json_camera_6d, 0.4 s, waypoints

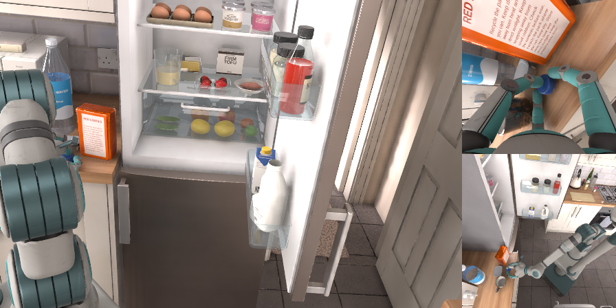R -523 -4 1333, 12 -1 99, -17 98 3, 24, tips 0 -1 173, 29 13 178, -30 13 179. Camera 723, 10 -87 -49
{"arm": {"position": [-0.523, -0.004, 1.333], "rotation": [0.977, 0.177, -0.119, -0.175, 0.984, 0.026], "gripper": 0.024, "thumb": [0.000, -0.001, 0.173], "index": [0.029, 0.013, 0.178], "middle": [-0.030, 0.013, 0.179]}}

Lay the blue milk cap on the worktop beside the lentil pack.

{"arm": {"position": [-0.522, -0.013, 1.327], "rotation": [0.975, 0.178, -0.129, -0.177, 0.984, 0.022], "gripper": 0.080, "thumb": [0.000, -0.039, 0.178], "index": [0.048, 0.028, 0.178], "middle": [-0.046, 0.026, 0.179]}}
